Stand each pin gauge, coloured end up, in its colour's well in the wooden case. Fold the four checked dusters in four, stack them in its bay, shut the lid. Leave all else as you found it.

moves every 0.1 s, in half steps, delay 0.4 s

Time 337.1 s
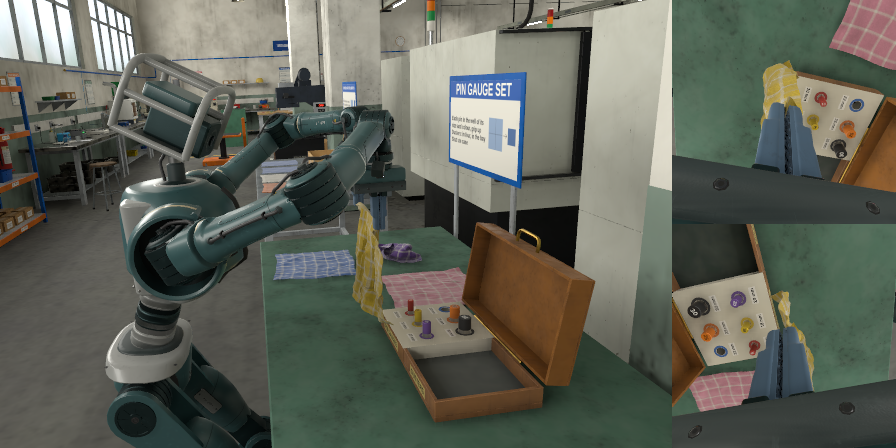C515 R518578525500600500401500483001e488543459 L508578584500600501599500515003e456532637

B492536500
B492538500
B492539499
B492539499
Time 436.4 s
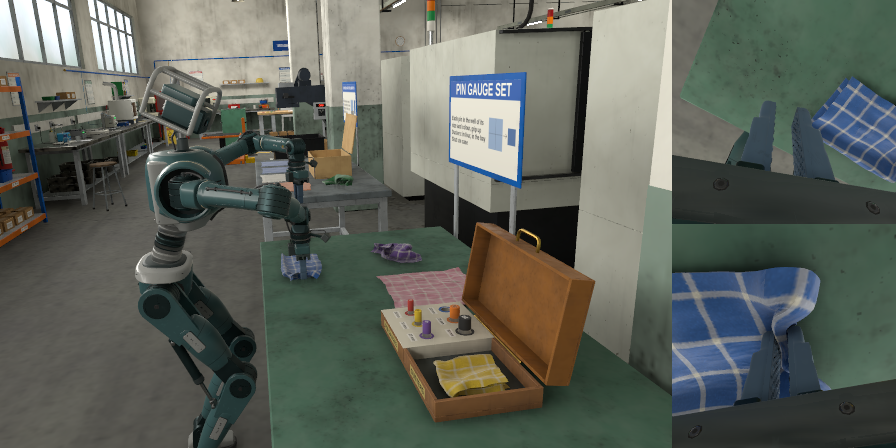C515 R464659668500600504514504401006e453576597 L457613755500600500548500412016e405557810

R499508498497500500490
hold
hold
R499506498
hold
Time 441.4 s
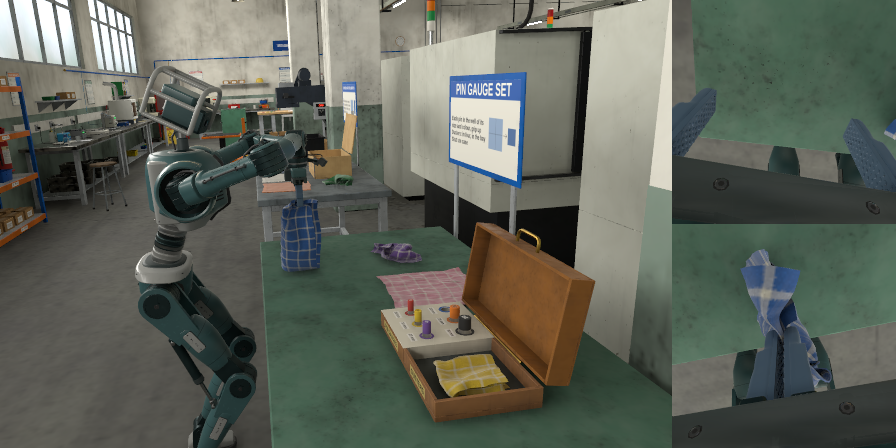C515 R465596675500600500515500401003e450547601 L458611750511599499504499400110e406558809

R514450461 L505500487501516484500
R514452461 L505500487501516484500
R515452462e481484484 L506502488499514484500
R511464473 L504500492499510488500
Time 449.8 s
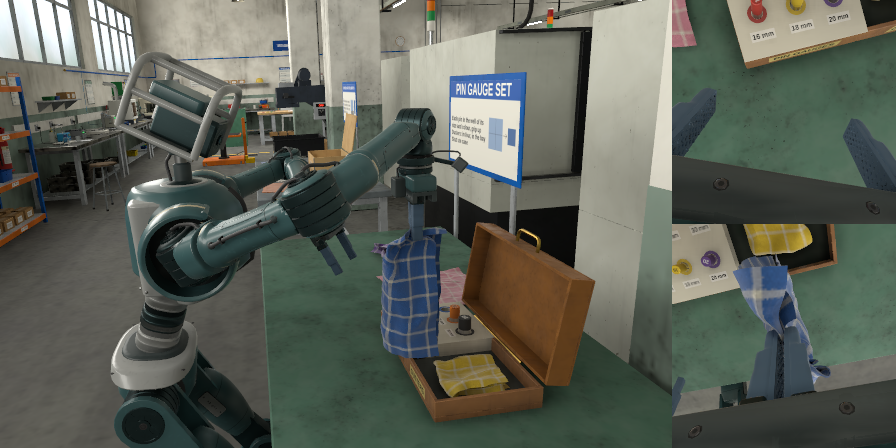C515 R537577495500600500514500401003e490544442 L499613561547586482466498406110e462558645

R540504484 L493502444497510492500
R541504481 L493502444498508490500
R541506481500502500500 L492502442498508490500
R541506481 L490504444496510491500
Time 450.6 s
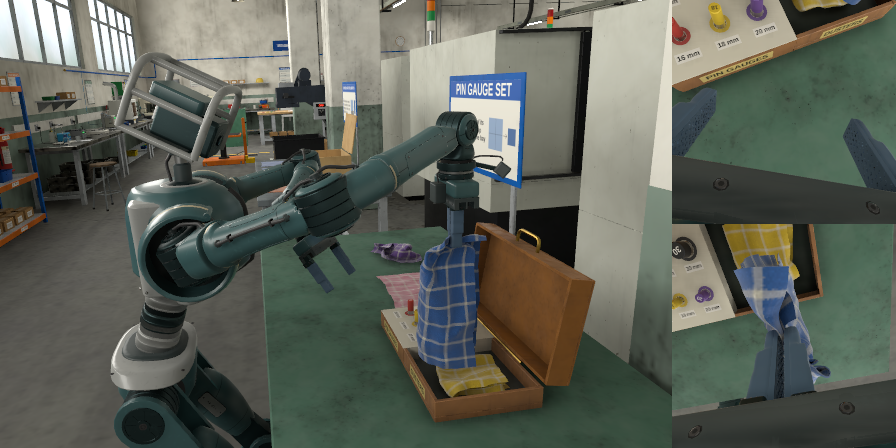C515 R554579487499600500513500401003e495546449 L495614537555579471454499411110e476558625

L496502488499502498500
L499500498
hold
hold
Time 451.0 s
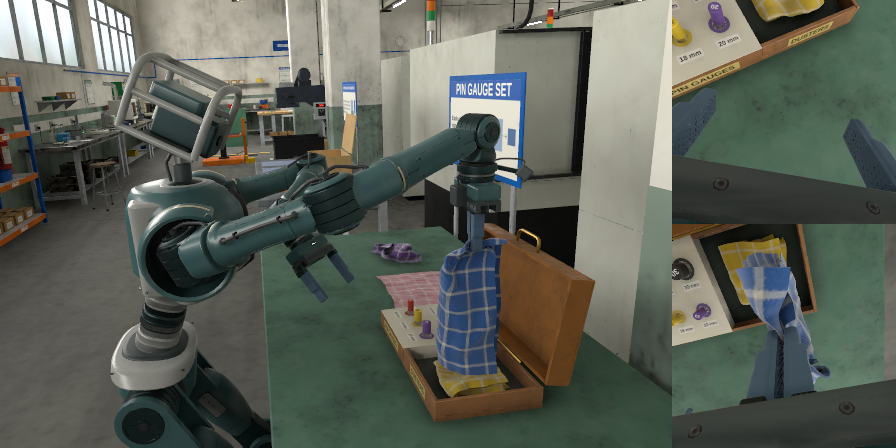C515 R562580483500600500512500401003e497547454 L493615526557575466449500414110e480560616

hold
hold
hold
hold
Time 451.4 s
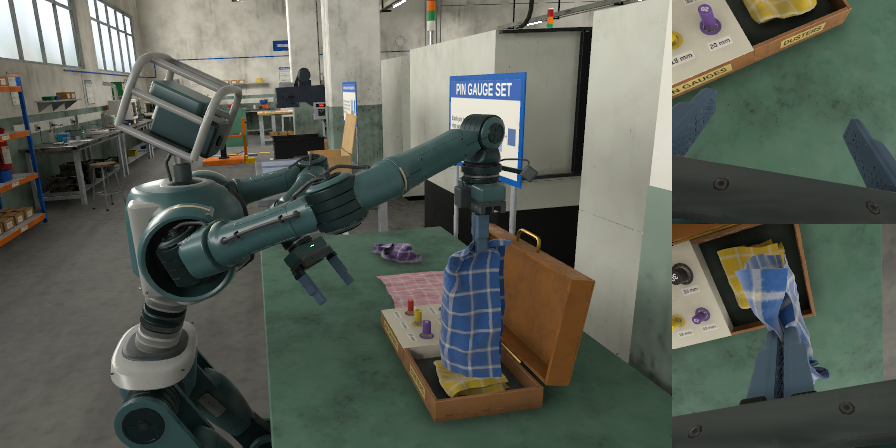C515 R562580483500600500512500401003e497547454 L493615525557574465448500414110e480560616

hold
hold
hold
hold
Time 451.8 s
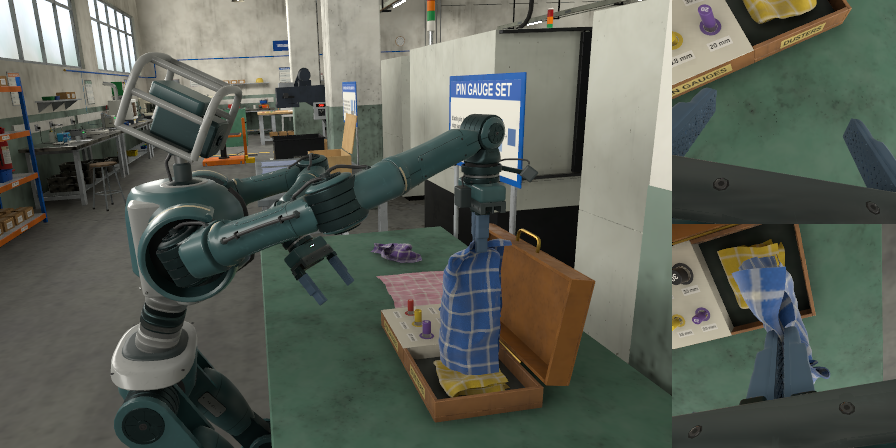C515 R562580483500600500512500401003e497547454 L493615525557574465448500414110e480560616

hold
hold
hold
hold
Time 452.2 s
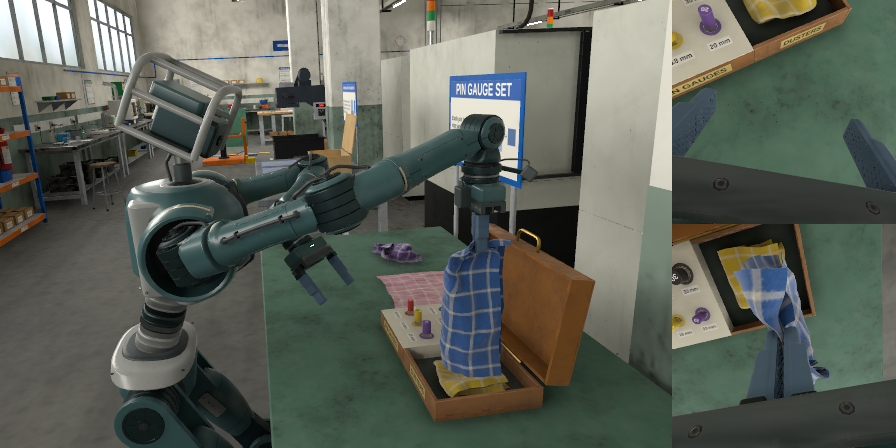C515 R562580483500600500512500401003e497547454 L493615526557574465448500414110e480560616

hold
hold
hold
hold
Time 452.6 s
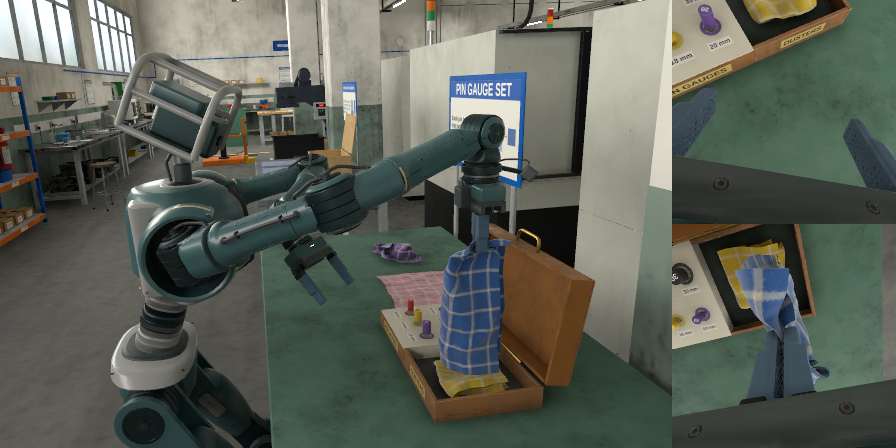C515 R562580483500600500512500401003e497547454 L493615526557574465448500414110e480560616

hold
hold
hold
hold
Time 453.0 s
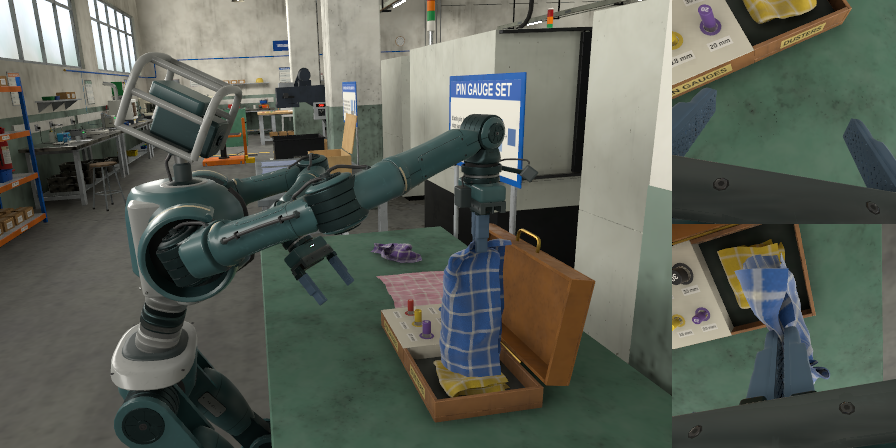C515 R562580483500600500512500401003e497547454 L493615526557574465448500414110e480560616

hold
hold
hold
hold
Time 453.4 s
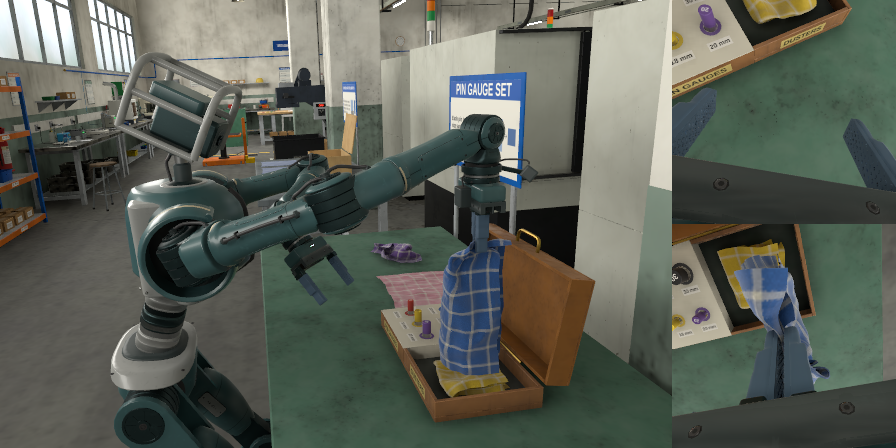C515 R562580483500600500512500401003e497547454 L493615526557574465448500414110e480560616

hold
hold
hold
hold
hold
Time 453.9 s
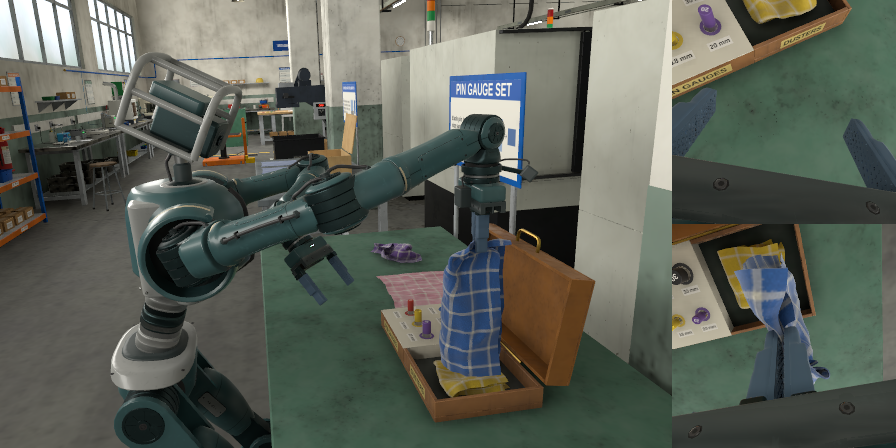C515 R562580483500600500512500401003e497547454 L493615526557574465448500414110e480560616

hold
hold
R501512494500502500500
R500526490
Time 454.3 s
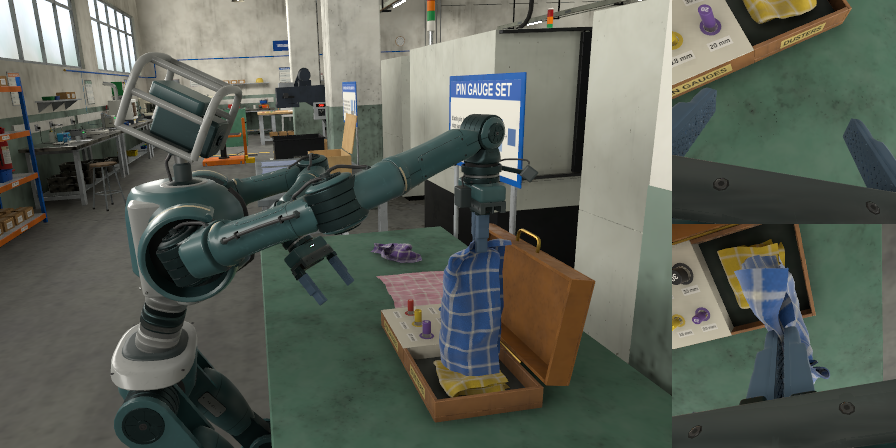C515 R562580483500600500512500401003e497547454 L493615526557574465448500414110e480560616

R500534486
R499532488e496508481
R497530500
R498528511
R499530516
R499530516
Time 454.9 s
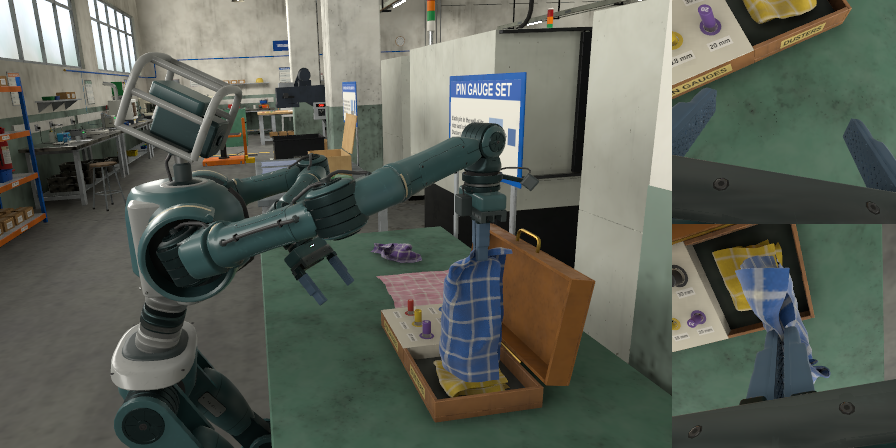C515 R562586481500600500511500401003e496549450 L493615525557574465448500414110e480560616

R497526519
R498522526503500500500
R499522530
R499522527
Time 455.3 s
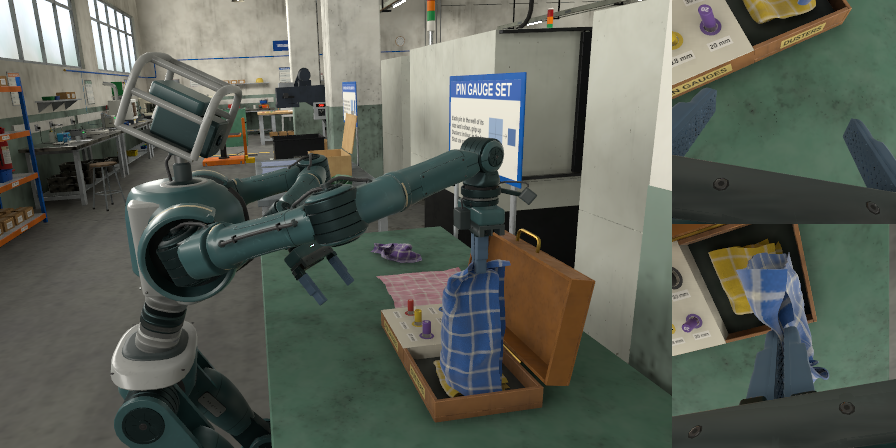C515 R562592483500600500511500401003e497551449 L493615526557574465448500414110e480560616

R499520527
R498520528
R498522528
R499522527
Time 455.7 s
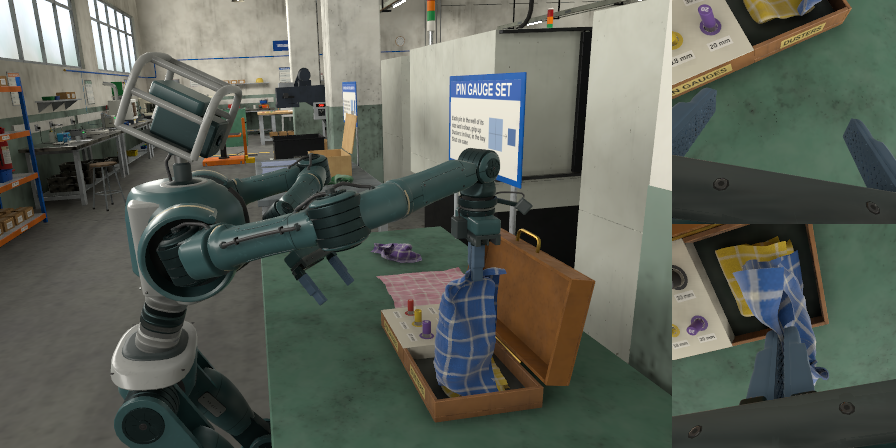C515 R562597488500600501511501401003e498553451 L493615526557574465448500414110e480560616

R499524530
R499526530
R498528528
R498528528
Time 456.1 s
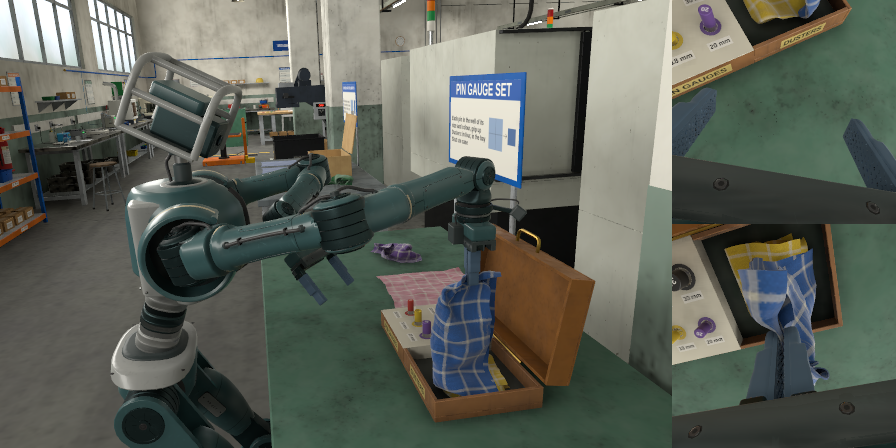C515 R561601494500600501511501401003e499555454 L493615526557574465448500414110e480560616

R496528529
R497528531
R497528531
R498528528
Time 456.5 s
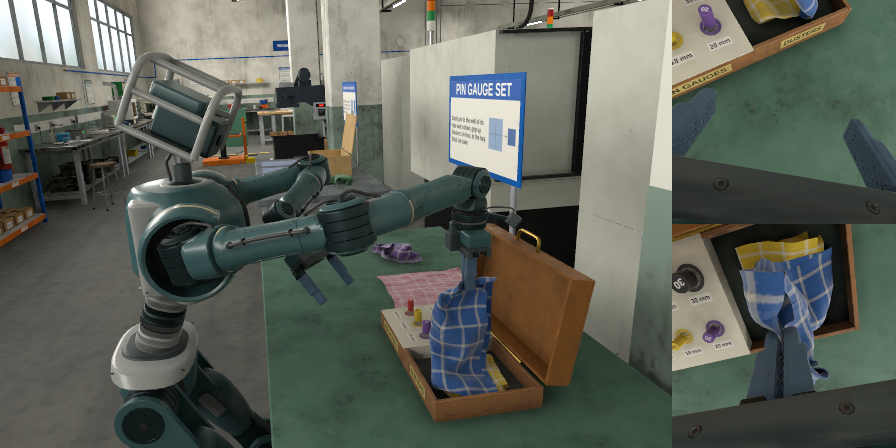C515 R561607501500600501512501401003e501557457 L493615525557574465448500414110e480560616

R497528527
R497526527
R497528527
R497528527
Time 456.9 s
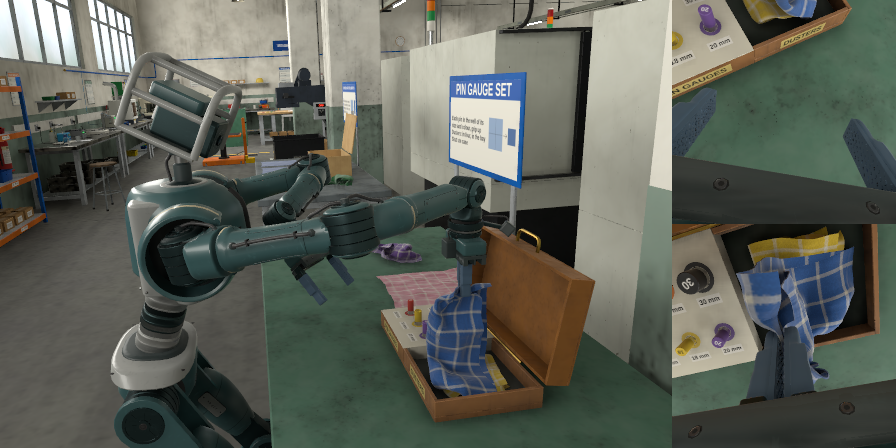C515 R561613507500600501511501401003e503560460 L493615526557574465448500414110e480560616

R497526527
R497526527
R497528527
R497526524
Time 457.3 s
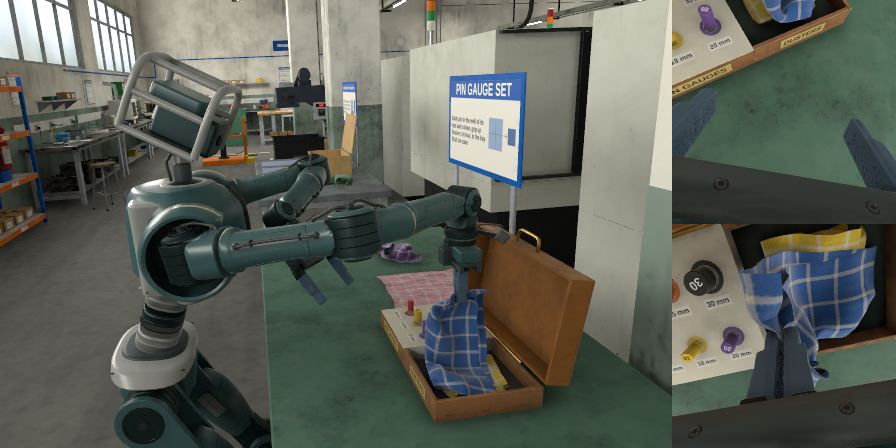C515 R560619513500600501512501401003e504563464 L493615526557574465448500414110e480560616

R499516516
hold
hold
hold
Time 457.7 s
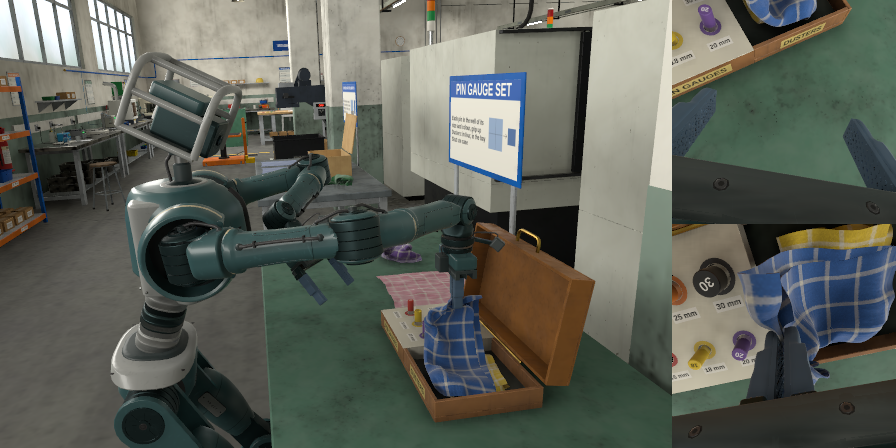C515 R559625518500600501512501401003e505566468 L493615526557574465448500414110e480560616

hold
hold
hold
hold
R502488486
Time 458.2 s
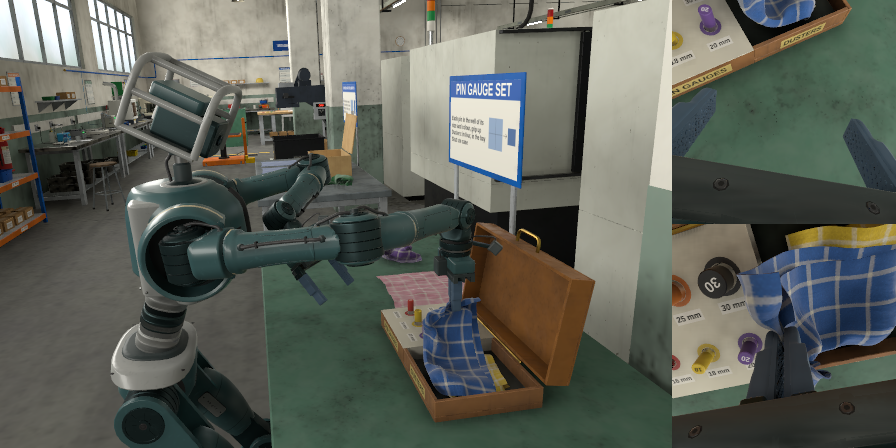C515 R559626520500600501512501401003e505566468 L493615526557574465448500414110e480560616

R506478474e497484485
R507472468e496478483
R507474468498500501500e495484486
R507472468
R505472469
R507472471
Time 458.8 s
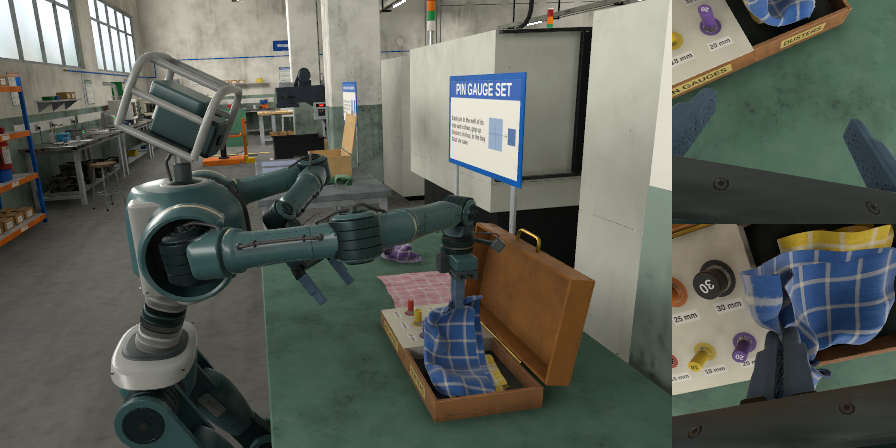C515 R560622515500600501512501401003e504563466 L493615525557574465448500414110e480560616

R508474470
R508474470
R507474468
R507474468
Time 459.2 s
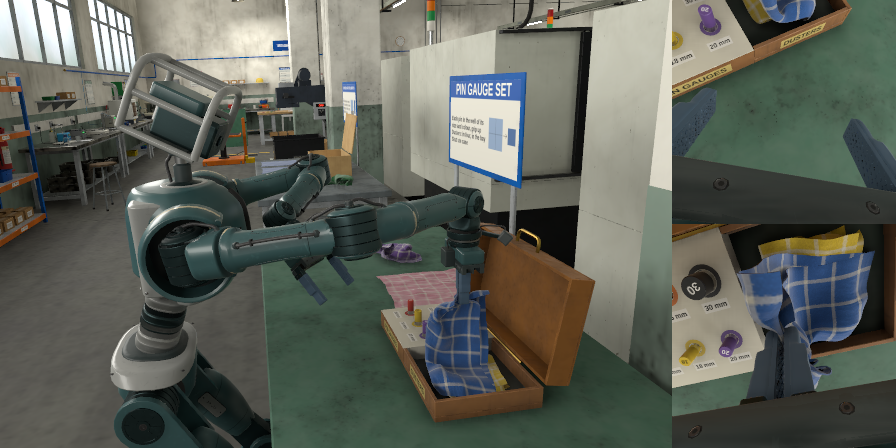C515 R562616509500600500512500401003e503561462 L493615525557574465448500414110e480560616

R505474469
R505474469497500500500
R509474471
R515482482
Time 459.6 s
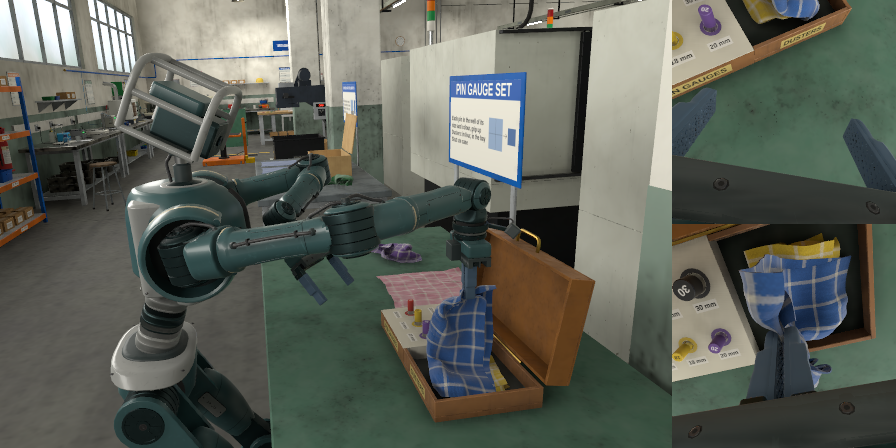C515 R563610501500600500512500401003e502559459 L493615525557574465448500414110e480560616

R521492495
R526498502
R526500502
R526498502
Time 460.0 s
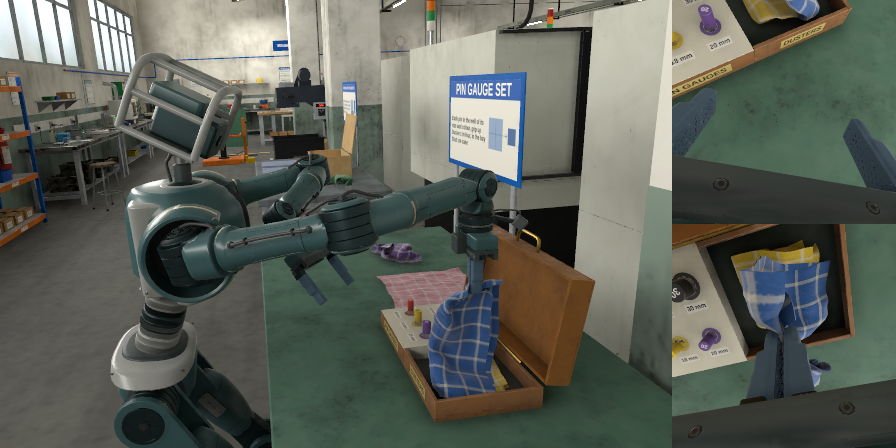C515 R565606497500600500511500401003e501557458 L493615525557574465448500414110e480560616

R526498502
R526496502
R522500504
R509508513
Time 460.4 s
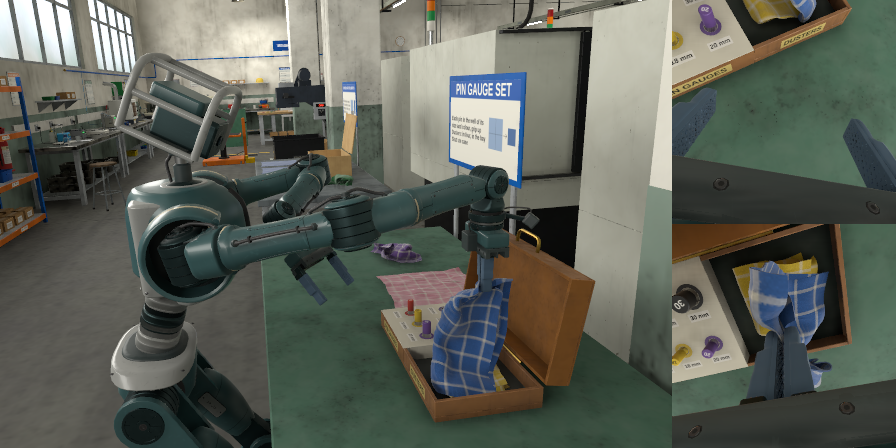C515 R570605497500600499512499401003e503558465 L493615525557574465448500414110e480560616

R493516522
R487520526
R485522528
R483524529
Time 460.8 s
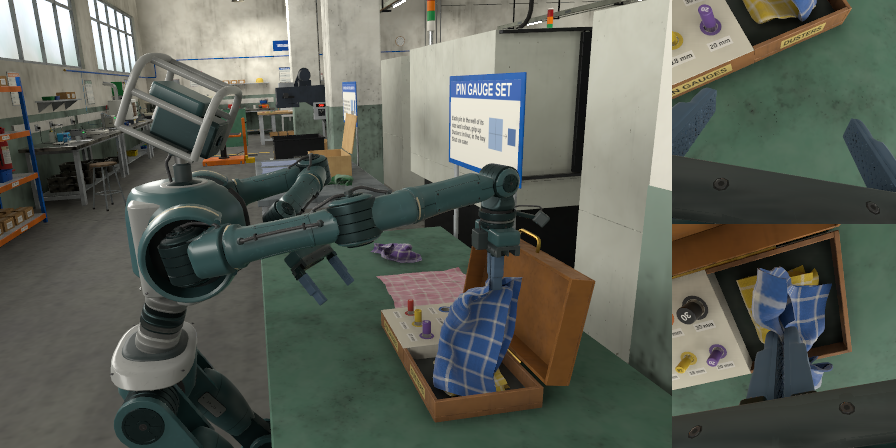C515 R574606498500600499512499401003e504559473 L493615526557574465448500414110e480560616

R483524529
R483526529
R485526530
R485528530
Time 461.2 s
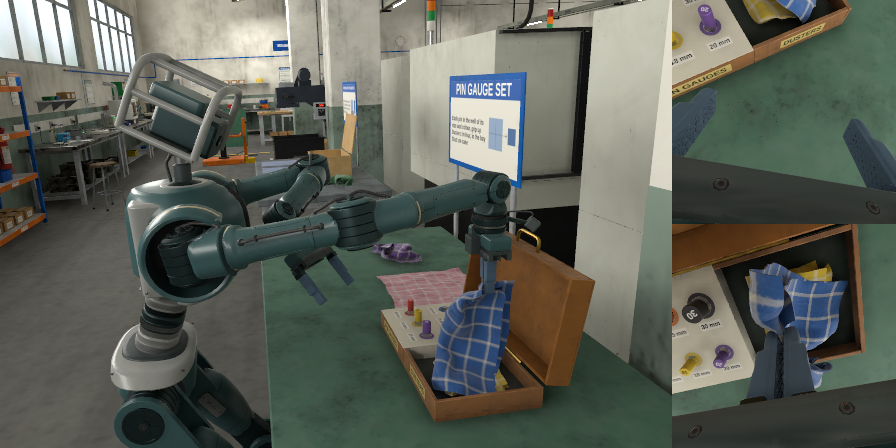C515 R571611505500600499512499401003e504560471 L493615526557574465448500414110e480560616

R483526531
R486526529
R487528526
R488530525
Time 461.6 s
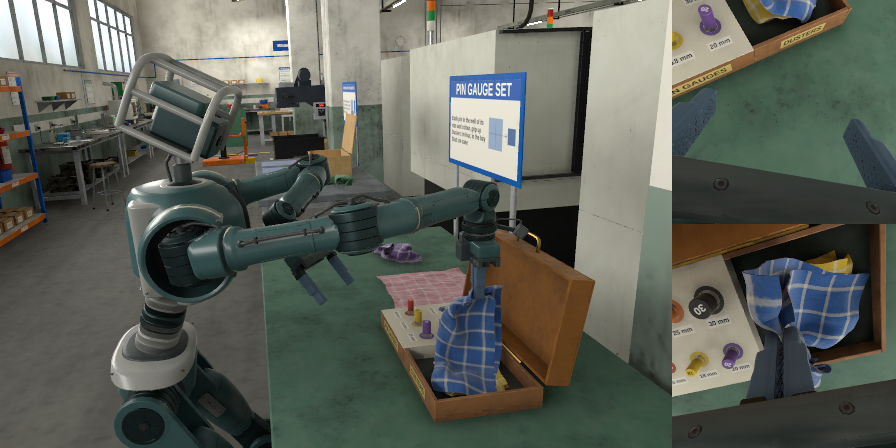C515 R568616510500600499512499401003e505562471 L493615526557574465448500414110e480560616

R487528526
R487528526
R487526524
R493516515
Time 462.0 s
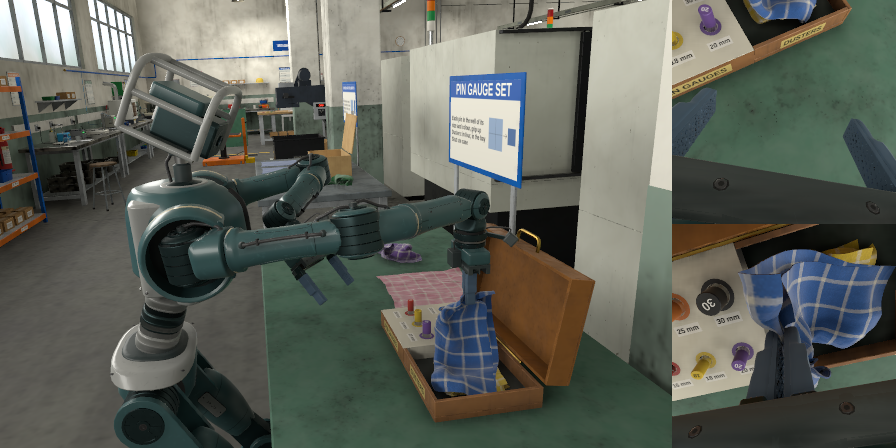C515 R565622516500600499512499401003e505565472 L493615526557574465448500414110e480560616

hold
R500500500
hold
hold
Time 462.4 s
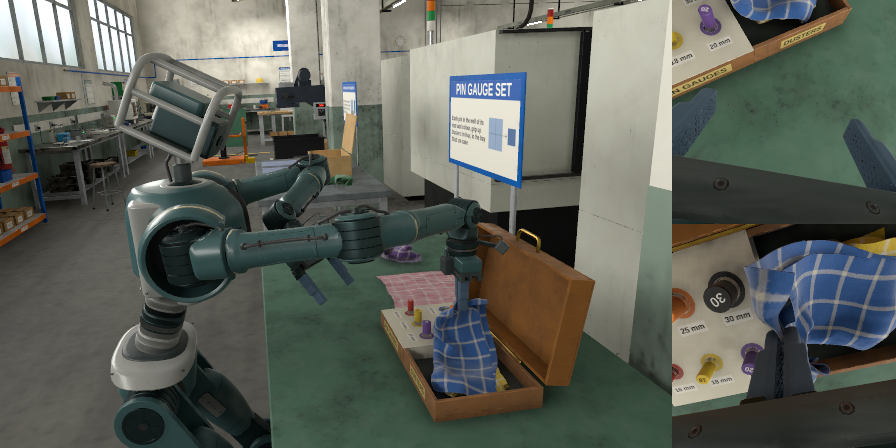C515 R563627521500600499512499401003e505567474 L493615526557574465448500414110e480560616

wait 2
R499500498501502502500
R499502488504504502500
R497502478506506501500
R495502472508506501500 L500500500
R495502472508508501500
R497504471508508501500
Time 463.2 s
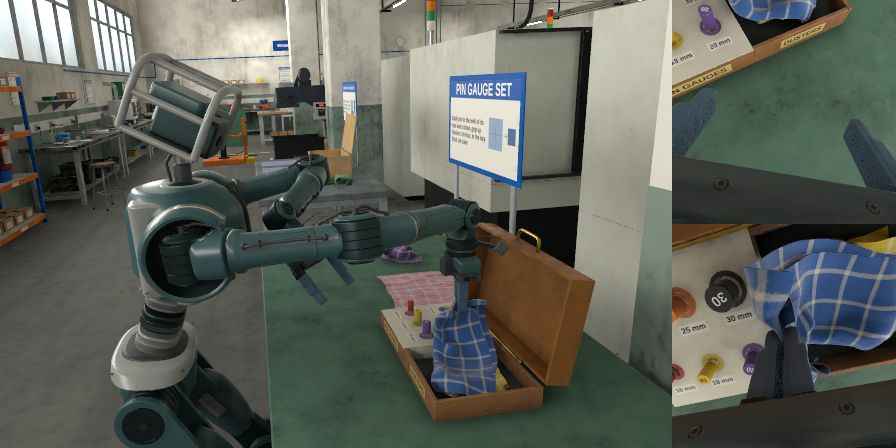C515 R563627520499600500510500401003e505567473 L493615526557574465448500414110e480560616

R497504471508508501500
R495502472510506503500e491496462
R496504473510506503500
R496508473508508501500
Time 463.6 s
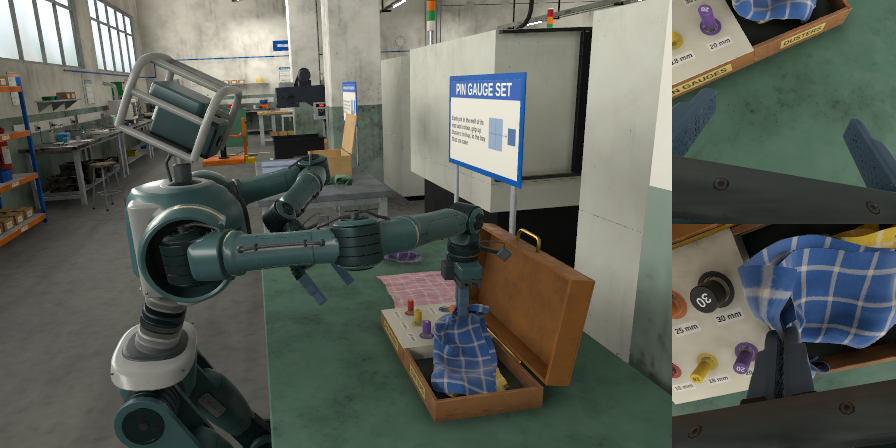C515 R562628514499600506505506400003e504568464 L493615526557574465448500414110e480560616

R496514473510508503500
R496518473510506503500
R497518475510506503500
R496516476510508503500
